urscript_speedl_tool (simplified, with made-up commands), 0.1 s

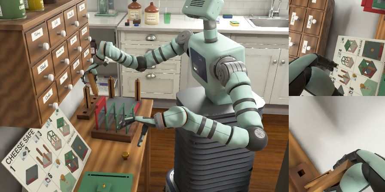R -294 649 1443, 1 100 0, -100 1 -7, 40, tips 13 13 105, 18 66 105, 3 66 106. L -59 644 925, -63 71 -32, 76 50 -41, 81, tips 13 10 103, 18 -89 104, 3 -90 105. Base. Camera 1583, 0 45 89, 100 0 0

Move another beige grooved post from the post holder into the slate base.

right: speedl(in_tool([-0.012, 0.089, 0.033, 0.01, -0.02, 0.40]), a=5)
right: rq_move(128)
right: set_thumb([0.000, 0.000, 0.000])
right: set_index([0.000, 0.000, 0.000])
right: set_middle([0.000, 0.000, 0.000])
left: speedl(in_tool([0.000, 0.000, 0.000, 0.00, 0.00, 0.00]), a=5)
left: rq_move(0)
left: set_thumb([0.000, 0.000, 0.000])
left: set_index([0.000, 0.000, 0.000])
left: set_middle([0.000, 0.000, 0.000])
set_base([0.000, 0.000, 0.00])
